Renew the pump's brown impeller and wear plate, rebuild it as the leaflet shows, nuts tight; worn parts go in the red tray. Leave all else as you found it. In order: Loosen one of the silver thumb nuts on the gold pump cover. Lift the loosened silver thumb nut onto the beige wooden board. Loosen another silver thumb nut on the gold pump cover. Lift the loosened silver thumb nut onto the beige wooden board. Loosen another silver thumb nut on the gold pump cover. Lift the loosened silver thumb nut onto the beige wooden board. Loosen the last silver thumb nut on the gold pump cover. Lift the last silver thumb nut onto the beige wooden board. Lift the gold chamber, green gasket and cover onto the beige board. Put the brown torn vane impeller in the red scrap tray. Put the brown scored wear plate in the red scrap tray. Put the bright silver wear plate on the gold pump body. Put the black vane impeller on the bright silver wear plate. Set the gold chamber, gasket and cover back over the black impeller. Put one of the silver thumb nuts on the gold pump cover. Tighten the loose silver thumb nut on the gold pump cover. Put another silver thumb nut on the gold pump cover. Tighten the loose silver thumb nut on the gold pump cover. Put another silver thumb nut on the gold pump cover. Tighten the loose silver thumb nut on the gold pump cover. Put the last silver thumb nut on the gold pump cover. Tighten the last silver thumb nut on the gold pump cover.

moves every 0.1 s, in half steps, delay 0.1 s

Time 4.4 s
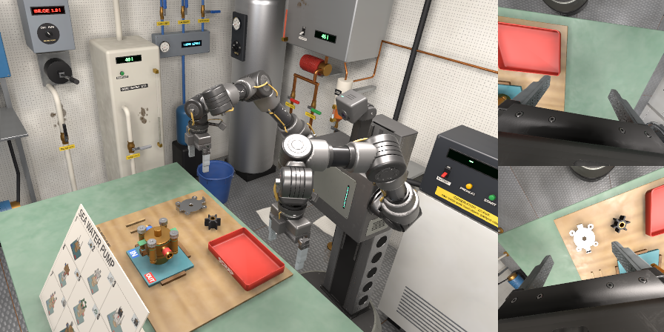C530 R465678554500600500550500414110e512617596 L533675441500600500550500414110e591615467

hold
R500498500 L500498500
R500492500e500492500 L500492500e500492500
R500484500e498484501 L500484500e502484499
R501474502e499474503 L501474502e502474499
R501468502e498468501 L501468502e502468499
R500460500e500460500 L500460500e500462500
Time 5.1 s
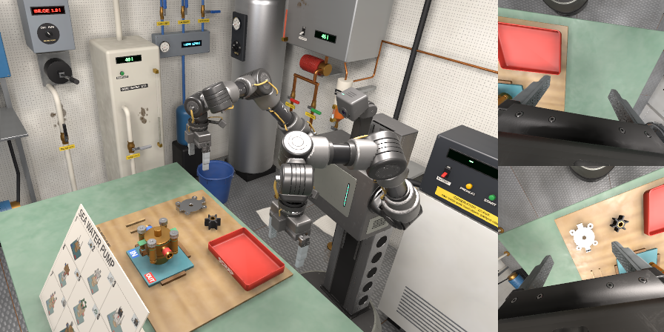C530 R465674554500600500550500414110e512613596 L533671441500600500550500414110e591611467

R500454500e502456499 L500454500e498456501
R500448500e506454494 L500448500e495454508
R500444500e508452490 L500444500e495454508
R500446500e505452492 L500446500e496452505
R500448500e502452496 L500450500e500452500
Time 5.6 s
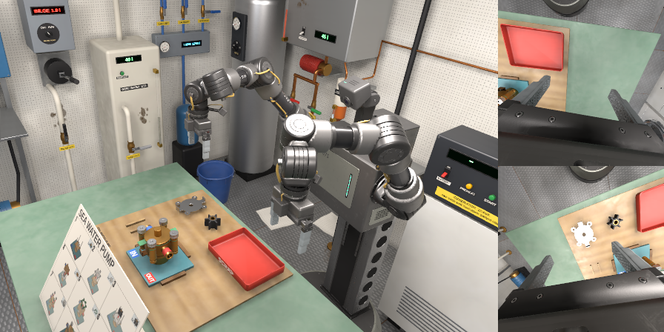C530 R465661554500600500550500414110e513601595 L533659441500600500550500414110e590599469

R500454500e498454501 L500454500e500454500
R500456500e499454503 L500454500e500454500
R500454500e499454503 L500454500e500454500
R500452500e500454500 L500452500e502454499
R500450500e502452499 L500452500e502452499
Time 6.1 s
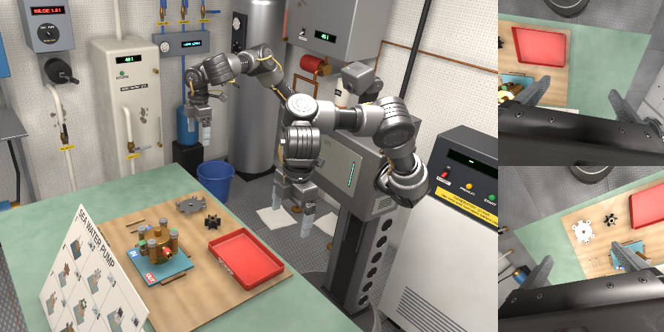C530 R465650554500600500550500414110e513589595 L533647441500600500550500414110e590587469

R502452499e502452499 L500450500e502452499
R501450502e502452499 L500450500e503452501
R501454502e499454503 L500452500e500452500
R500452500e500454500 L501452502e502452499
R500454500e498454501 L501454502e500454500
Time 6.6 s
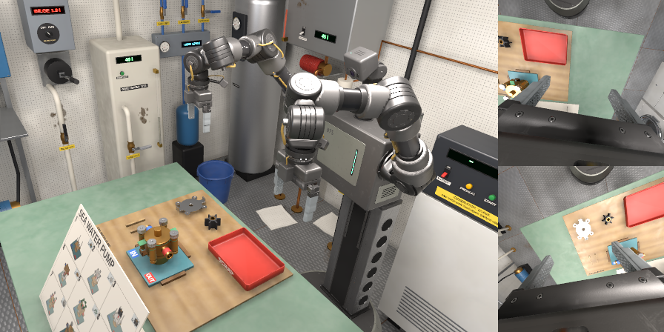C530 R465637554500600500550500414110e513577595 L533635441500600500550500414110e590575469

R500452500e502454499 L500452500e502454499
R500456500e499454503 L502454499e500454500
R500452500e502452499 L500452500e500454500
R501452502e502454499 L500452500e500454500
R500450500e502452499 L500452500e500454500
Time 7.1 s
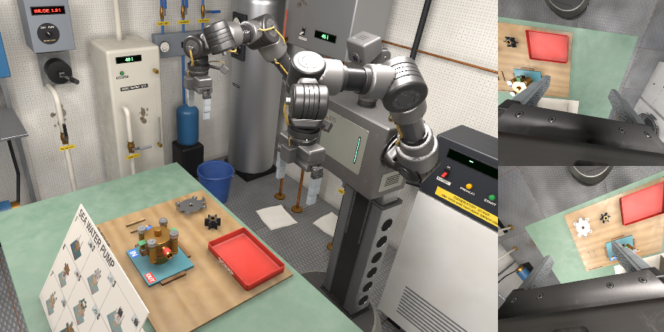C530 R465626554500600500550500414110e513565595 L533623441500600500550500414110e590564469

R500452500e500452500 L500452500e500452500
R500454500e498454501 L500454500e500454500
R501456502e499454503 L500454500e500454500
R500452500e502454499 L500452500e502454499
R500450500e502454499 L500452500e503452501
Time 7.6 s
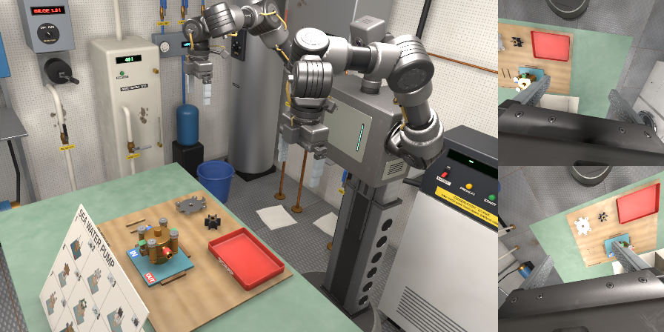C530 R465614554500600500550500414110e513553595 L533611441500600500550500414110e590552469

R502452499e500454500 L500452500e500452500
R502454499e499452503 L502452499e500452500
R500452500e500452500 L500452500e500452500
R499450503e500452500 L500452500e500452500
R501454502e499454503 L500454500e500452500
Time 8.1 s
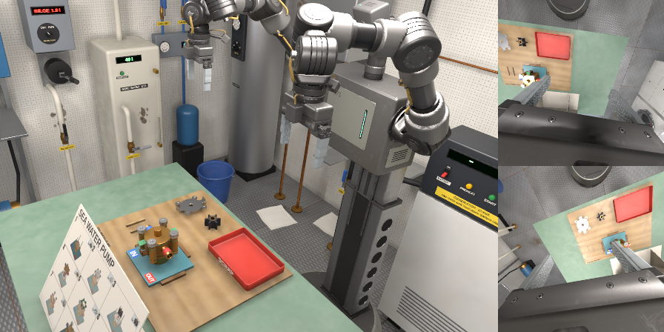C530 R465602554500600500550500414110e513541595 L533599441500600500550500414110e590540469

R500460500e495456508 L501460502e504454495
R500468500e492460510 L501466502e507458489
R500476500e493470507 L500476500e506468491
R500484500e498482504 L500484500e502482496
Le501494502
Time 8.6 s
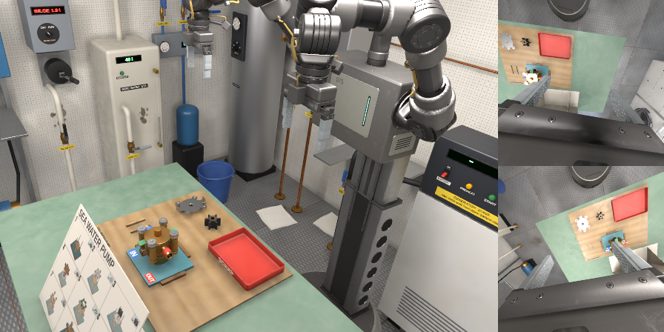C530 R465593554500600500550500414110e512533596 L533591441500600500550500414110e591531467

L500496500
hold
hold
hold
B501500498
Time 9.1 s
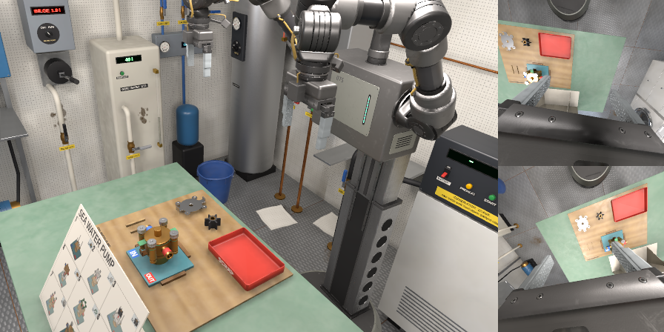C530 R465593554500600500550500414110e512532596 L533590441500600500550500414110e591531467

B504500489
B509500476
L494500501 B514500462
R492502505 B519499450
L489502505 B522499440
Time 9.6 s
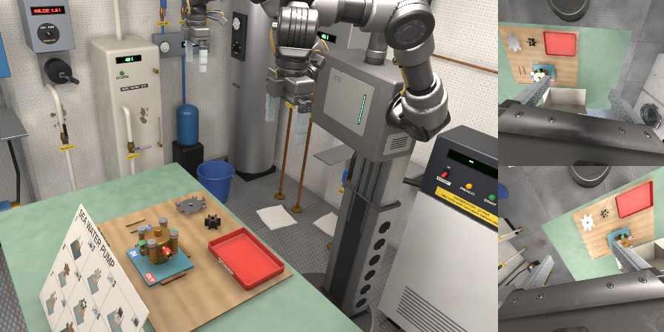C530 R459592567500600500541500409110e510532605 L515590448500600500541500409110e575531468

B526498432
R499502506 B527498428
L502498503 B529498425
B529498425
B528498425
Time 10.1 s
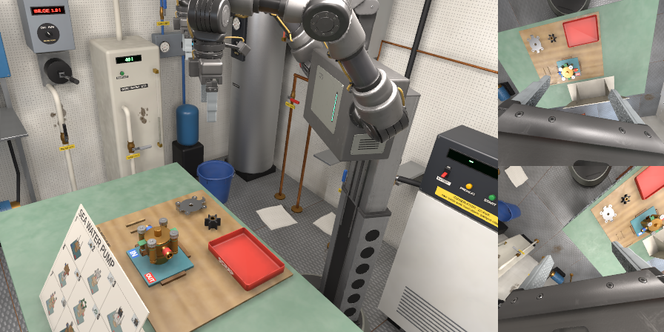C530 R449593605500600500515500401110e509532628 L471590475500600500515500401110e534531479

B526498429
B524498438
B521499447
R505496497 B517499457
L506498494 B512499469
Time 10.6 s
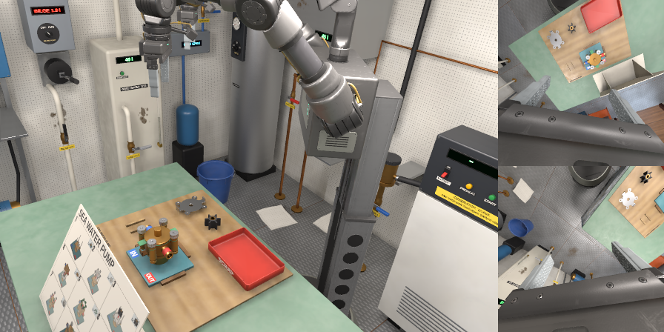C530 R449593638500600500493500400110e512532646 L441590506500600500493500400110e504531495

R505496492 L505498492 B506500483
R502498492 L506498491
hold
R504496495
hold
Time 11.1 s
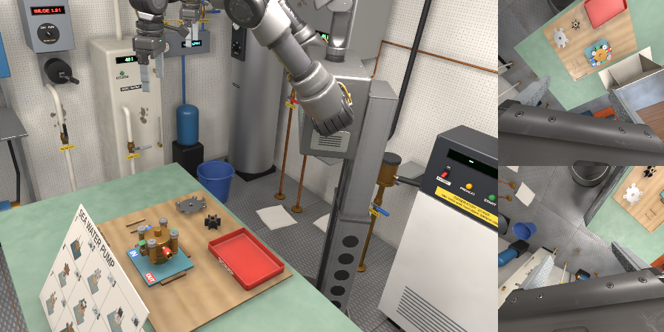C530 R450593640500600500490500400110e513532647 L439590509500600500490500400110e501531497

hold
hold
hold
hold
hold
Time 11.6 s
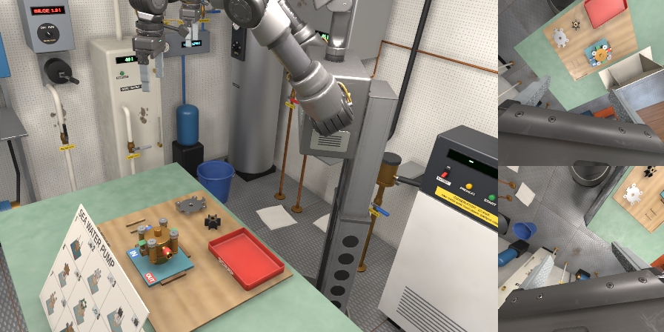C530 R450593641500600500490500400110e513532647 L439590510500600500490500400110e501531497

L497506488501512502460
L489516479499526503460
L480532456499550506460
L470546434496574509460
L461560411496596512460
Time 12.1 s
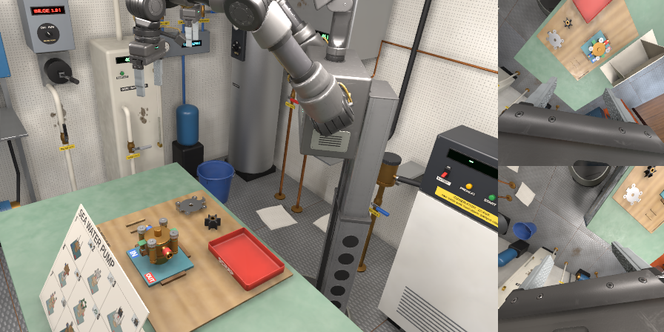C530 R450593641500600500490500400110e513532647 L435596502496600500459498409073e501532488

L457566402492610514461
L454572397490616514500
L452570398488616515500
L452572400483614515500
L453570402479614516500
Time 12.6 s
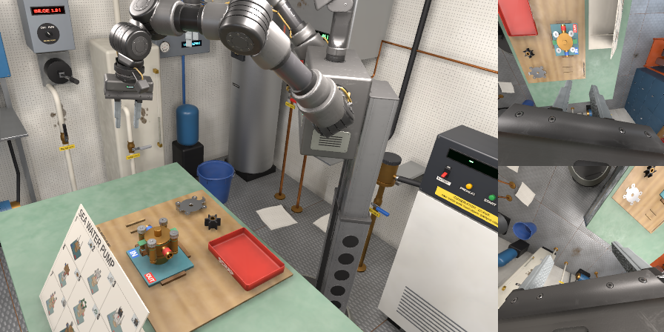C530 R450593641500600500490500400110e513532647 L424613477485599500403485483034e498543468

L453570399476616515500
L454568397475614516500e486572433
L454570397472612515500e486582436
L454572397469610515500e484586444
L458564406469600515500e484578456
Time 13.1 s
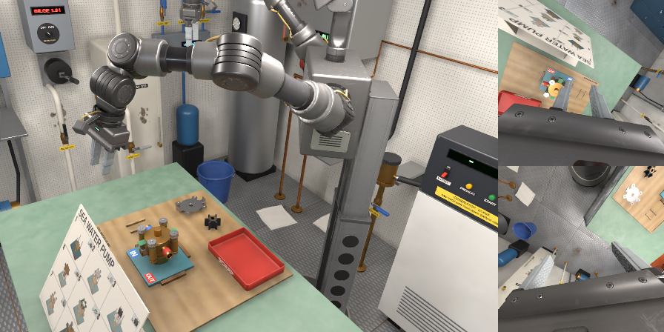C530 R450593641500600500490500400110e513532647 L412631452472596500437482575034e494561453

L463554419472586513500e487570468
L474538443478562509500e490552480
L485524465485540507500e491534489
L492508484493520504500e497514495
L499502494e499504498
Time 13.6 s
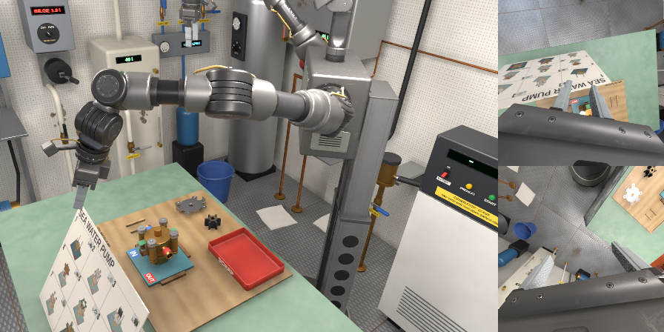C530 R450593641500600500490500400110e513532647 L406640438466594500481493598034e492572448

Le499504498
hold
hold
hold
L506502506494512499500
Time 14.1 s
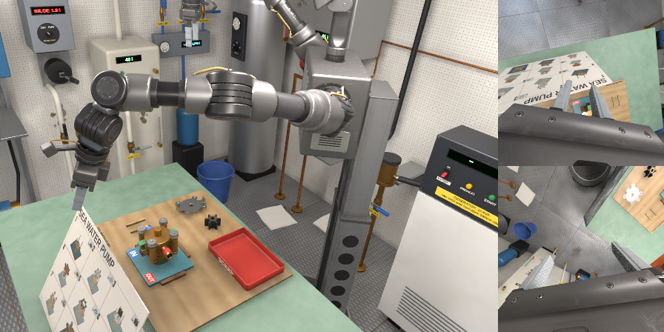C530 R450593641500600500490500400110e513532647 L406640438466594500482493598034e492573448

L514504510491526496500e502500496
L524508520484548493500e505506490
L537512529479566489500e507502489
L547518537474586485500e511498488
L552522541472598485500
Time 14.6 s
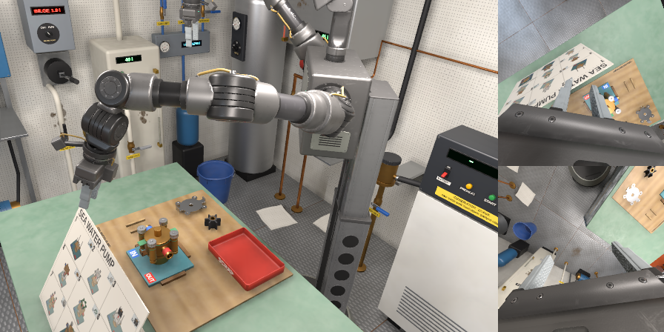C530 R450593641500600500490500400110e513532647 L413643444472596500527508596034e494573445

L554526544473606484500
L555532546478608483500
L556544545480608484500e503504493
L555558543482608483500e500514493
L552580541487604482500e494528494
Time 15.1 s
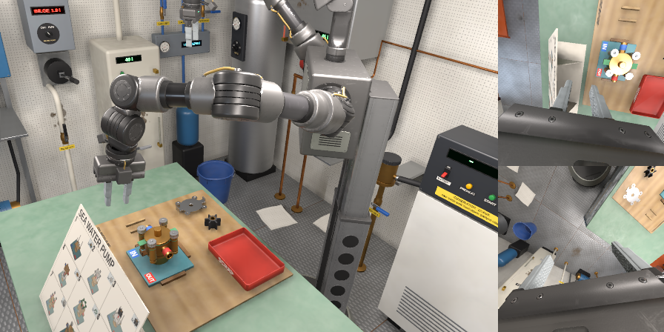C530 R450593641500600500490500400110e513532647 L426653455486599500593514533034e496572443

L548598538490596485500e489544493
L545612533494586487500
L538614530495576489500e483562496
L532604525498564489500
L528590522499554491500
